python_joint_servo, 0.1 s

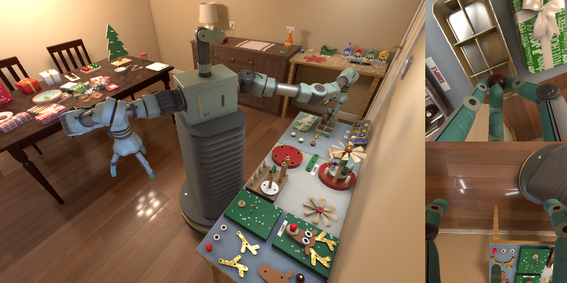R joints 137 83 -107 124 -125 144 77, 304 -417 284, 0 0 -100, 0 100 0, 142, tips 0 -82 147, 71 41 147, -71 41 147. L joints 73 50 88 55 59 130 65, 207 761 86, -1 -13 -99, -81 -58 8, 21, tips 0 24 147, 13 -14 156, 10 6 127. Torso joints 299. Base. Camera 936 -360 849, -71 29 -64, 42 90 -6
right.servo_j([2.386, 1.443, -1.867, 2.156, -2.186, 2.516, 1.343])
right.gripper.move(0.142)
right.move_thumb(0.000, -0.082, 0.147)
right.move_index(0.071, 0.041, 0.147)
right.move_middle(-0.071, 0.041, 0.147)
left.servo_j([1.267, 0.865, 1.529, 0.965, 1.033, 2.264, 1.138])
left.gripper.move(0.021)
left.move_thumb(0.000, 0.024, 0.147)
left.move_index(0.013, -0.014, 0.156)
left.move_middle(0.010, 0.006, 0.127)
torso.move(0.299)
base.move(0.000, 0.000, 0.000)

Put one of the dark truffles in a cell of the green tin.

left.servo_j([1.210, 0.877, 1.523, 1.020, 1.075, 2.353, 1.447])
left.gripper.move(0.018)
left.move_thumb(0.000, 0.023, 0.147)
left.move_index(0.013, -0.013, 0.156)
